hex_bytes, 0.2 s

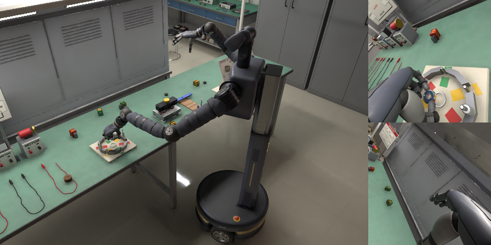R -7 752 1866, -40 91 15, -91 -41 8, 96, tips 15 -12 123, 21 106 124, 4 106 125, -13 107 122, -28 104 102. L -423 1154 1401, 0 100 0, 100 0 1, 14, tips 17 -26 107, 17 -65 108, 6 -45 63, -10 -42 56, -22 -42 51. Base. Camera 1997, 0 59 81, 100 -1 0

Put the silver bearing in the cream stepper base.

8008008008008008000008008008008008008008008008008008008008008008007FC8028F67F3802802FFF800800800800800800800800800800800800800800800800800800
